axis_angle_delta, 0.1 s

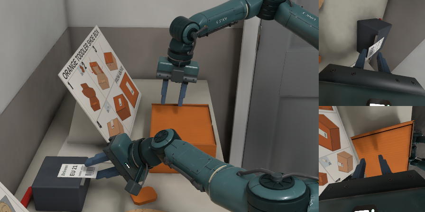R 541 -224 141, 14 1 -99, -99 -8 -14, 38. L 701 38 86, 85 -19 -49, 51 3 86, 31. Base. Camera 476 757 655, 9 -87 -48, -99 -11 0

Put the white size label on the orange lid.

right position: 3.3 -0.1 0.5; rotation: 0.17 -0.98 0.08 6.0; gripper: 0.0
left position: 0.1 0.0 -0.1; rotation: -0.31 -0.74 -0.60 0.1; gripper: 0.0
